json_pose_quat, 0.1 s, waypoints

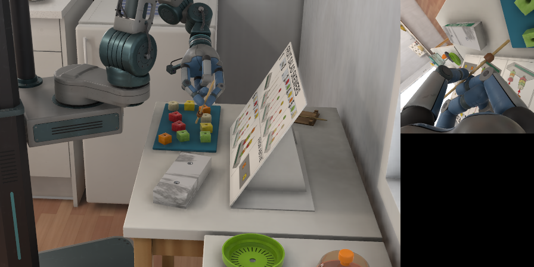R 318 -271 152, -25 -79 -56, 97 -20 -15, 0, tips 0 -9 158, -14 0 132, 0 10 158, 23 0 97. Base. Camera -301 -1711 810, 35 83 -43, 92 -38 2
{"arm": {"position": [0.318, -0.271, 0.152], "rotation": [0.240, 0.664, 0.584, -0.401], "gripper": 0.000, "thumb": [0.000, -0.009, 0.158], "index": [-0.014, 0.000, 0.132], "middle": [0.000, 0.010, 0.158], "ring": [0.023, 0.000, 0.097]}, "base": [0.000, 0.000, 0.000]}

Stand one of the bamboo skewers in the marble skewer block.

{"arm": {"position": [0.254, -0.350, 0.154], "rotation": [0.284, 0.662, 0.503, -0.478], "thumb": [0.000, -0.003, 0.154], "index": [-0.017, 0.000, 0.129], "middle": [0.000, 0.001, 0.154], "ring": [0.023, 0.000, 0.098]}}
